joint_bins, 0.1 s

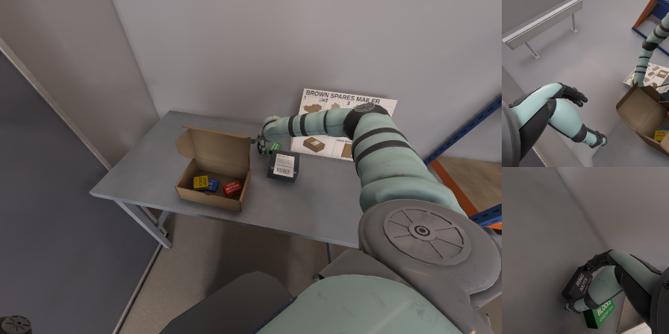R joints 74 68 -94 78 66 -47 85, 601 -413 37, -1 -3 -100, 93 -36 0, 61, tips 13 3 105, 17 76 105, 4 76 106. L joints 46 19 36 115 131 -129 25, 452 223 367, 31 -65 -70, -32 62 -72, 65, tips 12 0 105, 18 -78 105, 4 -78 105. Torso joints 265. Base. Head -30 43. Camera 118 -42 571, 56 -37 -75, -50 -86 5

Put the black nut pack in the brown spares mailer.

129 129 129 129 130 126 127 133 128 131 128 128 125 128 128 127 128 128 128 128 128 128 128 128 206 128 128 128 128 128 128 128 128 128 128 128 128 128 128 128
